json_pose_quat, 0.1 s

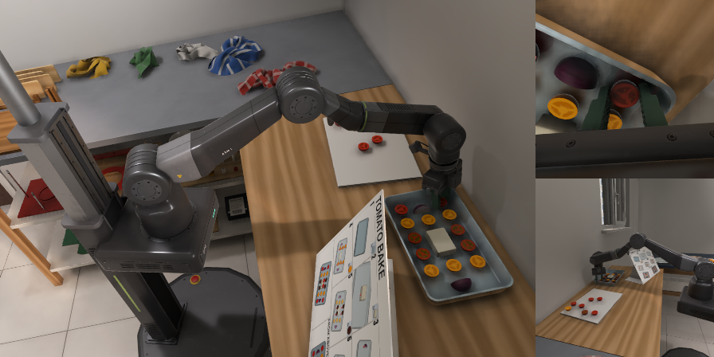R 817 90 26, 10 -9 -99, 67 74 0, 32. Base. Camera 540 -705 938, -17 69 -71, 99 11 -13
{"arm": {"position": [0.817, 0.090, 0.026], "rotation": [0.062, 0.357, 0.932, -0.025], "gripper": 0.032}, "base": [0.000, 0.000, 0.000]}

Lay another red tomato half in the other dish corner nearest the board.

{"arm": {"position": [0.816, 0.090, 0.025], "gripper": 0.047}}
